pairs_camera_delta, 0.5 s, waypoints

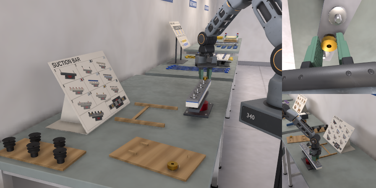R 325 -90 1369, 0 96 26, -100 3 -9, 29. Base. Camera 416, 0 -96 -27

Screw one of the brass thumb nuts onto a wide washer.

position x=+0 y=+0 z=+0 rotation rx=-0.1 ry=+16.2 rz=+4.4 grip=-29 | base forward=+0 left=+0 turn_left=+0.0
